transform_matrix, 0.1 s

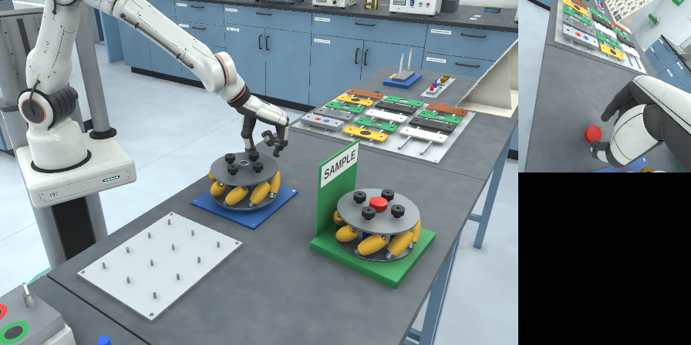R 429 494 44, 0 0 -100, 17 98 0, 27, tips 21 33 177, 22 100 178, 8 62 106, -14 57 94, -31 55 84. Camera 1399 -117 616, -75 45 -48, 53 85 -2
matrix: -0.985 0.174 0.003 0.429 0.174 0.985 0.000 0.494 -0.003 0.000 -1.000 0.044; gripper: 0.027; thumb: 0.021 0.033 0.177; index: 0.022 0.100 0.178; middle: 0.008 0.062 0.106; ring: -0.014 0.057 0.094; little: -0.031 0.055 0.084

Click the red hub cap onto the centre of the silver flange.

matrix: -0.985 0.175 0.003 0.429 0.175 0.985 0.001 0.495 -0.002 0.002 -1.000 0.040; index: 0.021 0.100 0.178; middle: 0.008 0.062 0.105; little: -0.030 0.055 0.084
